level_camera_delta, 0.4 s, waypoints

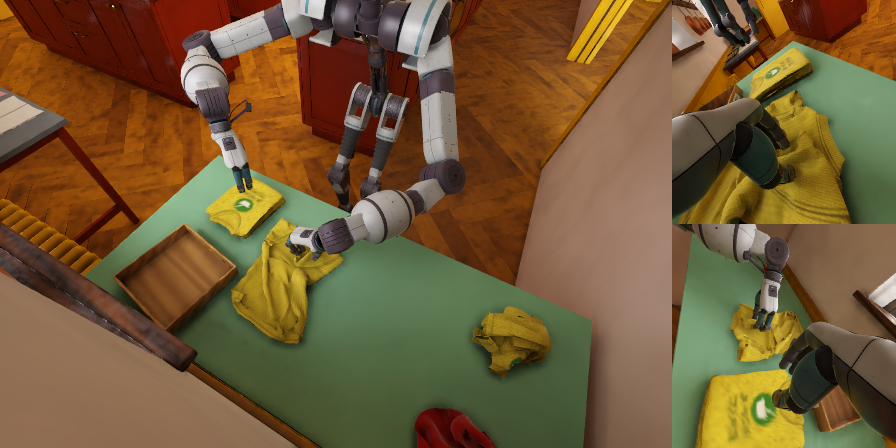R -288 796 737, 0 100 -1, 36 -1 -93, 40, tips 21 28 154, 30 88 154, 6 88 154. L -74 948 546, -1 100 0, 88 0 -48, 32, tips 22 -30 153, 30 -81 155, 6 -84 154. Base. Camera 974, 2 82 58, 100 -2 0

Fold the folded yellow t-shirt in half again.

R500500500t500500499i500501500m500500500 L504500498499500500487t500493500i500510500m500506500 B501500500
